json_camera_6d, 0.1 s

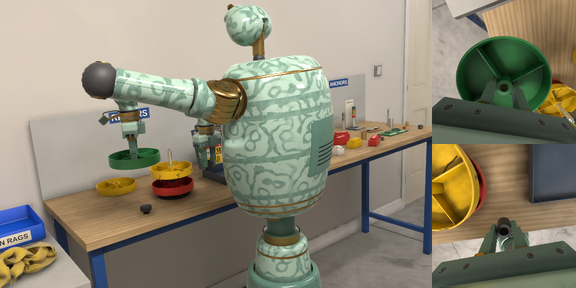R -27 76 1616, 8 97 21, 76 -19 61, 29. L -270 42 1345, 8 97 21, -10 -20 97, 31. Base. Camera 532, -8 -97 -21
{"right": {"position": [-0.027, 0.076, 1.616], "rotation": [-0.640, -0.114, 0.760, 0.765, -0.194, 0.614], "gripper": 0.029}, "left": {"position": [-0.270, 0.042, 1.345], "rotation": [-0.992, 0.096, -0.083, -0.101, -0.203, 0.974], "gripper": 0.031}, "base": [0.000, 0.000, 0.000]}

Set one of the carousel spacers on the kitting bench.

{"right": {"position": [0.013, 0.115, 1.622], "rotation": [-0.639, -0.114, 0.761, 0.766, -0.187, 0.616], "gripper": 0.000}, "left": {"position": [-0.270, 0.042, 1.345], "rotation": [-0.992, 0.095, -0.084, -0.101, -0.203, 0.974], "gripper": 0.000}, "base": [0.000, 0.000, 0.000]}
